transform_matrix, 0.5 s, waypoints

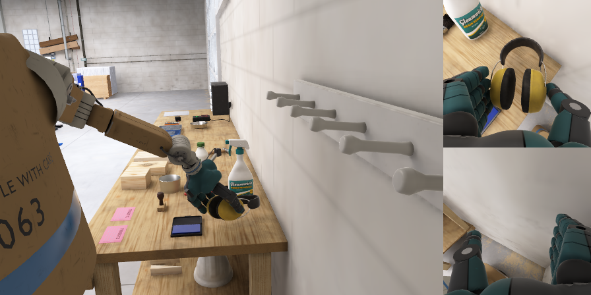R 388 -261 970, 73 47 -50, 48 -87 -12, 156, tips 0 -96 181, 43 93 184, 14 93 184, -14 93 184, -43 93 184. L 339 782 1018, 48 33 -82, 64 -76 7, 120, tips 0 75 181, 43 -70 184, 14 -70 184, -14 -70 184, -43 -70 184. Camera 291 -394 1519, 4 97 -25, 100 -6 -4
right matrix: 0.493 0.476 0.728 0.388 0.147 -0.871 0.469 -0.261 0.857 -0.124 -0.500 0.970; gripper: 0.156; thumb: 0.000 -0.096 0.181; index: 0.043 0.093 0.184; middle: 0.014 0.093 0.184; ring: -0.014 0.093 0.184; little: -0.043 0.093 0.184
left matrix: 0.598 0.645 0.476 0.339 0.561 -0.761 0.326 0.782 0.573 0.071 -0.817 1.018; gripper: 0.120; thumb: 0.000 0.075 0.181; index: 0.043 -0.070 0.184; middle: 0.014 -0.070 0.184; ring: -0.014 -0.070 0.184; little: -0.043 -0.070 0.184

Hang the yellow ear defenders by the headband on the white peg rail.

right matrix: 0.493 0.476 0.728 0.388 0.147 -0.871 0.470 -0.260 0.857 -0.125 -0.499 0.970
left matrix: 0.383 0.280 0.880 0.338 0.387 -0.914 0.122 0.692 0.839 0.295 -0.458 1.087; gripper: 0.105; thumb: 0.000 0.048 0.182; index: 0.043 -0.059 0.185; middle: 0.014 -0.059 0.185; ring: -0.014 -0.057 0.185; little: -0.043 -0.059 0.185
